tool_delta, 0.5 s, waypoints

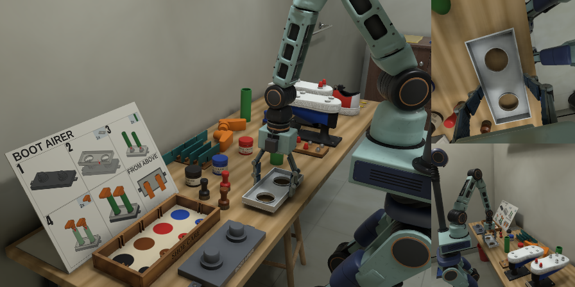R 174 630 1114, -1 100 -1, 85 0 -52, 99. Base. Camera 663, 0 41 91, 100 0 0

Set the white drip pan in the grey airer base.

R419494432500501500494 B500500500
